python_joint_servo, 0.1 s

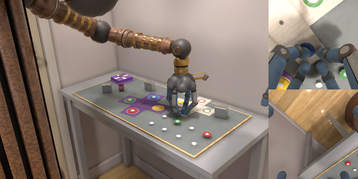R joints 91 106 -110 117 96 -66 -68, 482 -573 242, 0 0 -100, 0 100 0, 195, tips 0 -110 179, 109 0 179, 0 109 179, -109 0 179. L joints 20 61 -97 95 -120 86 0, 591 -56 31, 1 0 -100, 22 -98 0, 26, tips 0 23 179, 22 0 178, 0 -23 179, -23 0 179. Torso joints 388. Camera -241 -773 598, 57 72 -39, 76 -64 -7
right.servo_j([1.586, 1.842, -1.911, 2.044, 1.671, -1.149, -1.181])
right.gripper.move(0.195)
right.move_thumb(0.000, -0.110, 0.179)
right.move_index(0.109, 0.000, 0.179)
right.move_middle(0.000, 0.109, 0.179)
right.move_ring(-0.109, 0.000, 0.179)
left.servo_j([0.357, 1.065, -1.695, 1.651, -2.094, 1.498, -0.005])
left.gripper.move(0.026)
left.move_thumb(0.000, 0.023, 0.179)
left.move_index(0.022, 0.000, 0.178)
left.move_middle(0.000, -0.023, 0.179)
left.move_ring(-0.023, 0.000, 0.179)
torso.move(0.388)

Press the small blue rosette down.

right.servo_j([1.586, 1.840, -1.913, 2.044, 1.668, -1.148, -1.180])
left.servo_j([0.356, 1.063, -1.679, 1.677, -2.091, 1.525, 0.009])
left.gripper.move(0.039)
left.move_thumb(0.000, 0.031, 0.179)
left.move_index(0.034, 0.000, 0.179)
left.move_middle(0.000, -0.032, 0.179)
left.move_ring(-0.032, 0.000, 0.179)
torso.move(0.389)
